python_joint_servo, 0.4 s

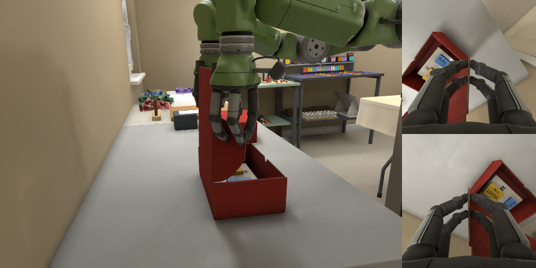R joints -6 -5 73 47 121 146 -1, 541 -151 196, 5 0 -100, -62 79 -3, 0, tips 18 -6 146, 18 6 146, -18 6 146, -18 -6 146. L joints -8 -6 85 28 49 -133 -79, 546 138 195, 4 1 -100, 72 69 3, 0, tips 18 6 146, 18 -6 146, -18 -7 146, -18 6 146. Torso joints 766. Base. Camera 674 624 346, -13 -95 -28, -99 14 -4
right.servo_j([-0.103, -0.083, 1.266, 0.817, 2.118, 2.543, -0.014])
right.gripper.move(0.000)
right.move_thumb(0.018, -0.006, 0.146)
right.move_index(0.018, 0.006, 0.146)
right.move_middle(-0.018, 0.006, 0.146)
right.move_ring(-0.018, -0.006, 0.146)
left.servo_j([-0.135, -0.096, 1.485, 0.491, 0.850, -2.330, -1.383])
left.gripper.move(0.000)
left.move_thumb(0.018, 0.006, 0.146)
left.move_index(0.018, -0.006, 0.146)
left.move_middle(-0.018, -0.007, 0.146)
left.move_ring(-0.018, 0.006, 0.146)
torso.move(0.766)
base.move(0.000, 0.000, 0.000)

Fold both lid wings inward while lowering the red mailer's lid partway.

right.servo_j([-0.141, -0.208, 1.338, 0.896, 2.155, 2.484, 0.373])
right.move_thumb(0.018, 0.016, 0.132)
right.move_index(0.018, -0.026, 0.125)
right.move_middle(-0.018, -0.024, 0.126)
right.move_ring(-0.018, 0.024, 0.125)
left.servo_j([-0.169, -0.211, 1.522, 0.614, 0.846, -2.337, -1.041])
left.move_thumb(0.018, -0.016, 0.133)
left.move_index(0.018, 0.025, 0.125)
left.move_middle(-0.018, 0.024, 0.126)
left.move_ring(-0.018, -0.025, 0.127)
torso.move(0.760)
